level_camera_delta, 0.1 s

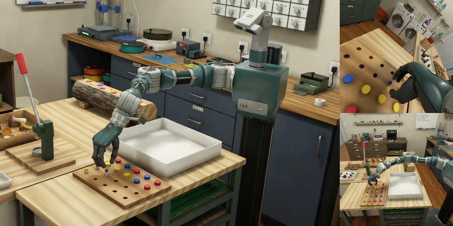R -177 739 1480, 0 100 2, -70 1 -71, 26, tips 15 26 124, 23 67 125, 6 67 125, -10 40 66, -21 39 59. Base. Camera 800, 2 34 94, 100 -6 0

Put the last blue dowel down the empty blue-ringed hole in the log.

R502503487499500500500t500501500i500499500m500500500r500500500l500500500 B500500500
